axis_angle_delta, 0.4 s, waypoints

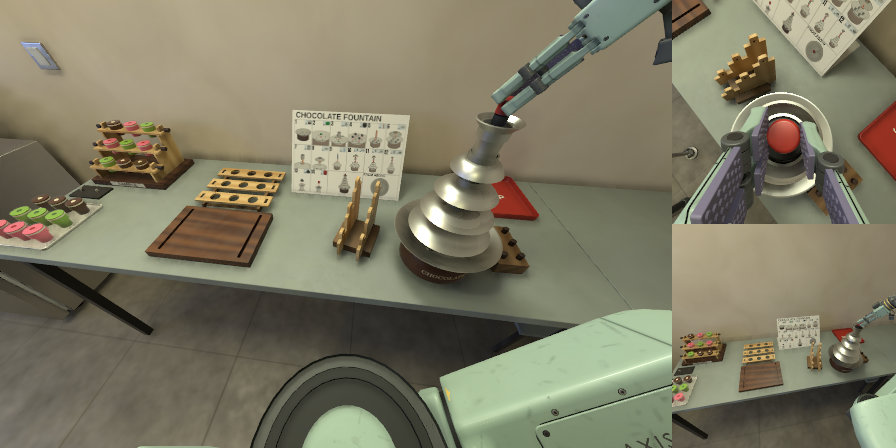R 674 -230 442, 35 38 -86, 76 -65 2, 25. Base. Camera 235 10 551, 70 9 -71, 12 -99 0

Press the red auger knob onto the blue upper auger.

position: 0.0 -0.2 -0.4; rotation: -0.39 0.91 -0.10 1.0; gripper: 1.6
base: 0.0 0.0 0.0
